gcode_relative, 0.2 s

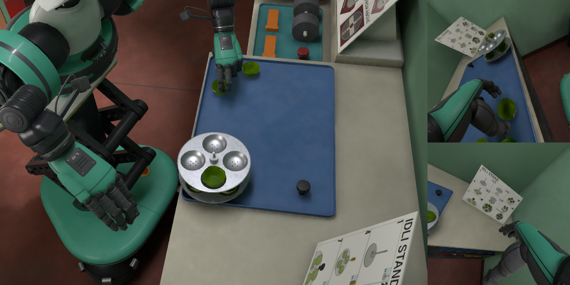R 447 -395 319, 0 0 -100, 99 -10 0, 96, tips 15 -12 123, 21 106 124, 4 106 125, -13 107 122, -28 104 102. L 390 200 58, -1 -1 -100, -60 80 0, 64, tips 15 -8 124, 24 -86 126, 6 -86 126, -10 -40 65, -21 -39 59. Base. Camera 827 -714 1073, -28 54 -79, 90 44 -1

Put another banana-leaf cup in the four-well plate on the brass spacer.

T2 G91 G1 X-1.3 Y-2.9 Z-11.6 A0.0 B0.0 C0.0 S63.8
